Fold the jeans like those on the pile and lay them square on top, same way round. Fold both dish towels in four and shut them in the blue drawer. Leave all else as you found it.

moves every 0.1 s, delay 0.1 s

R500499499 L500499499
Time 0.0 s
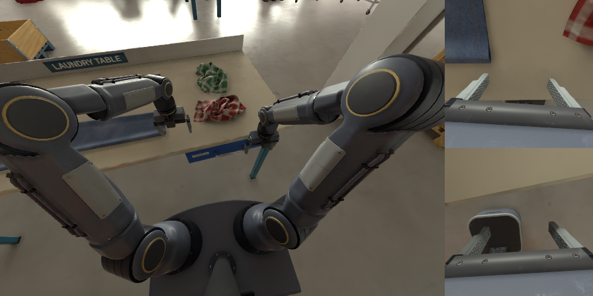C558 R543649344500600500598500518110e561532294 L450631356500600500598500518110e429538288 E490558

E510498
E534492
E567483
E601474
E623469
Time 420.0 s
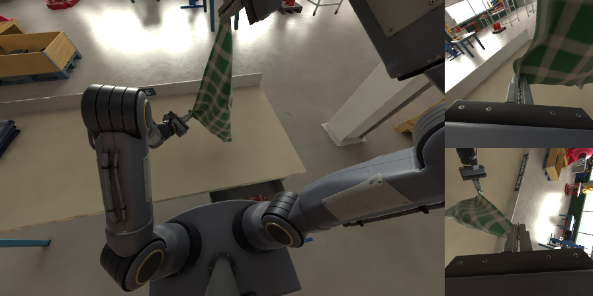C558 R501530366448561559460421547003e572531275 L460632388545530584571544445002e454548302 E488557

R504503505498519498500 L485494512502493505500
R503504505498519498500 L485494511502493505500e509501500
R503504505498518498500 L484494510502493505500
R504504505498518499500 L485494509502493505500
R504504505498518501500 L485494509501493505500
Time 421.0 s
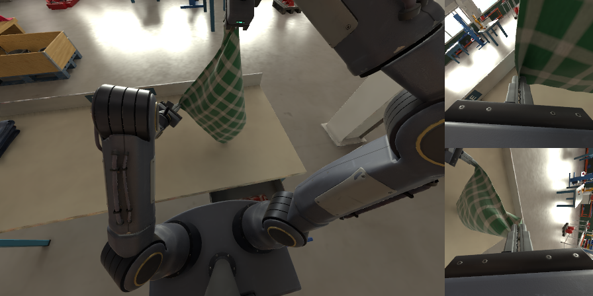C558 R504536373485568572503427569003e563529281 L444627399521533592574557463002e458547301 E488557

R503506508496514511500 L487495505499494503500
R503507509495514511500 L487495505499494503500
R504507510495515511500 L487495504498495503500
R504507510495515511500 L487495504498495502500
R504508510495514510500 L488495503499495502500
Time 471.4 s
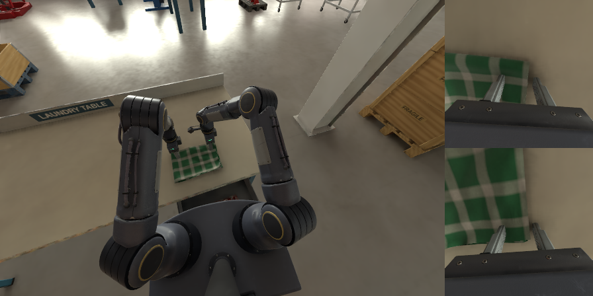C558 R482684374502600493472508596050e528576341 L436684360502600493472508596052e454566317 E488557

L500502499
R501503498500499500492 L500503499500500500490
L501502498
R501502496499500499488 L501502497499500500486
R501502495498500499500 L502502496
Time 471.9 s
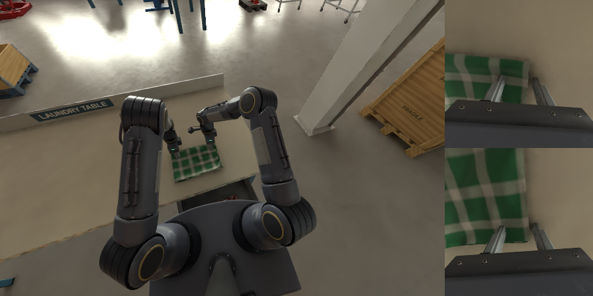C558 R482685375502600493471507595047e528576341 L436685360502600493472507596047e454566317 E488557

R501502495498500500492 L502501494498500499493
R501502495499500500500 L502502494498500499500
R501502496499500500495 L501502495498500499493
R501502496 L501502494
R502502496498500500494 L501501494497500499494
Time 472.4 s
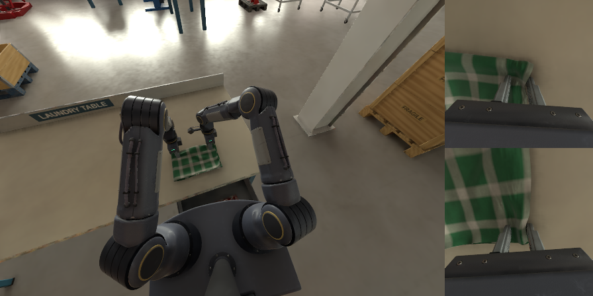C558 R482685373503599490471510595029e528576341 L437685359503600491472509595028e453566317 E488557

R502502495498500499500 L502502494
R502502496498500499494 L501502495497500500494
R502502495498500499500 L501502495497500500500
R502502496498500499493 L501502495497500499493
R502502495497500499500 L501502494497500499500
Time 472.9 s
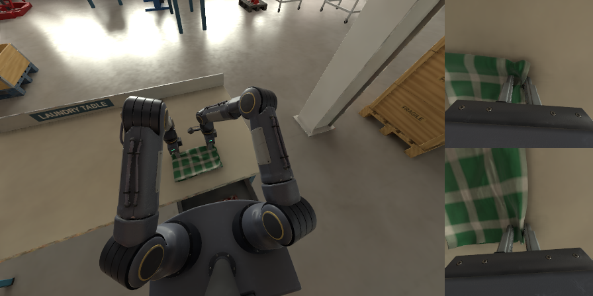C558 R482684371504599487472514595016e528577342 L437685358504599487472513595016e453567318 E488557

R502502496496500499493 L501502495496500499492
R503502496495500499493 L501502495495500499492
R503503496495500498495 L500502495495499499495
R502503496497500498495 L499502495496499499495
R502503497
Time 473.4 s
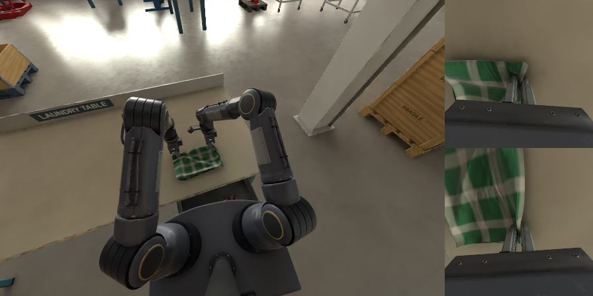C558 R483684370506598480472521594007e527579343 L438684356506598480472521594005e453569319 E488557

R502503498 L497503498
L498502498
R502502499 L498502499500500501490
hold
hold
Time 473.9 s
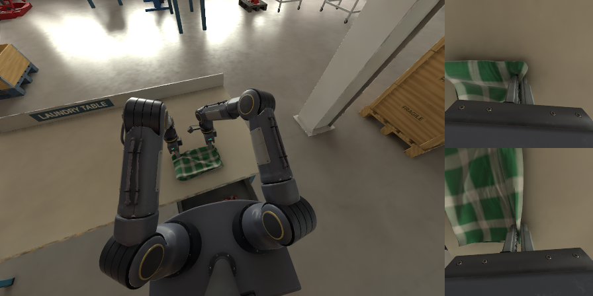C558 R483683370506598480472521594006e527579343 L438684356507598479472522593004e453569319 E488557

hold
R502500498500499500500 L498498497501500501500
R502497496 L499495496
R503493495501499501500 L500490495502500501500
R503489494502499501500 L500486494502499501500
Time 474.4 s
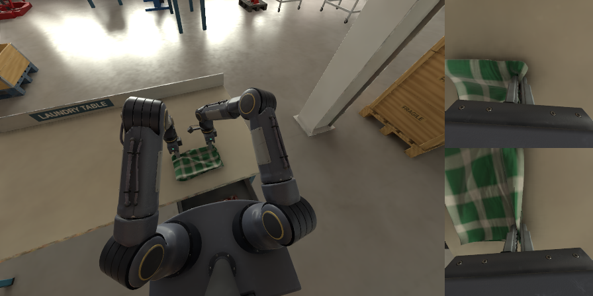C558 R483682369506598480471521593005e529577342 L438683355506598481472520594004e453566317 E488557

R503487493 L501483493502500501500
R503486492502500500500 L502484493502500501500
R503486493 L502485493
R503485492502500500500 L502485493501500501500
R503486492502501501500 L502485494502501501500
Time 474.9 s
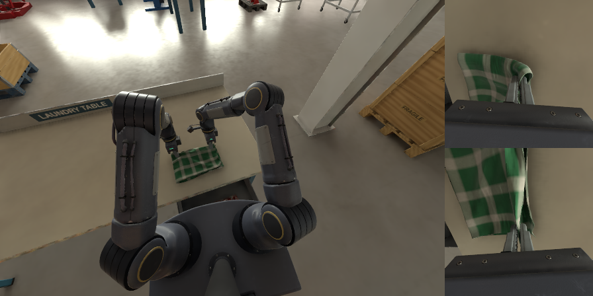C558 R484675366505598483470518594005e531570339 L439675352505599484471517594004e455559312 E488557

R503485492 L503485493
R504485492501501500500 L502485493502501501500
R503485492502501500500 L502486493
R503488493 L502489494
R503492495 L502492495501500500500
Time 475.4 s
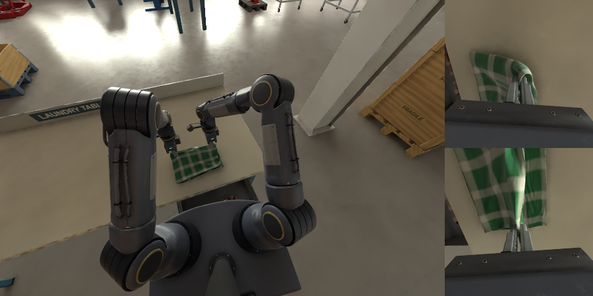C558 R486668362504599486472514595005e534562335 L440668349504599486472514595004e456552306 E488557

R502496497
R501498498
hold
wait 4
R499503502 L499503501
R498507505 L498507504499500500500
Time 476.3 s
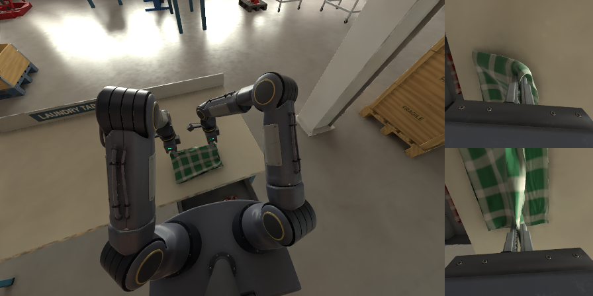C558 R486667362504599486472515595005e535562334 L440667349504599487472513595004e456552306 E488557

R496511509499499499500 L498511507498499500500
R495514511498499499500 L498514508497499499500
R496516510498499499500 L497516508497499499500
R496516509498499500500 L497517508498499499500
R497517508 L498517508
